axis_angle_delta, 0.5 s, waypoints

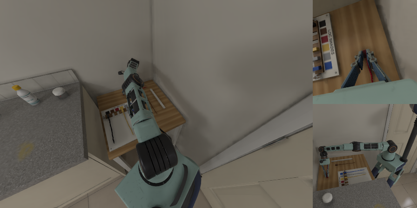R 651 -299 32, 21 44 -87, 91 -41 1, 13. Base. Camera -31 74 690, 41 -51 -76, -78 -63 0

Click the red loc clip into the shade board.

position: -3.7 3.4 17.3; rotation: -0.65 0.40 -0.65 11.3; gripper: 0.0
base: 0.0 0.0 0.0
